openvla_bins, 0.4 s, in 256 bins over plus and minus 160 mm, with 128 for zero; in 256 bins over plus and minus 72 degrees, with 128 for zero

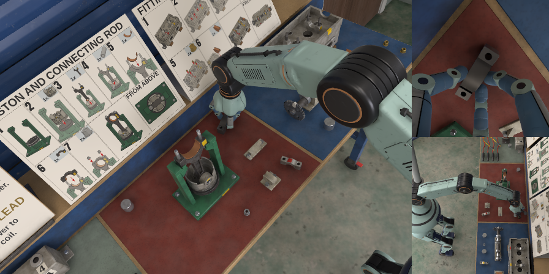R 71 -56 1025, 3 47 88, 88 40 -24, 20, tips 0 -27 148, 10 8 148, -11 8 147. Base. Camera 863, -17 -53 -83

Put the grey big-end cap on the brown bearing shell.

128 128 128 128 128 128 17 128 148 116 108 116 109 149 116 110 128 128 128
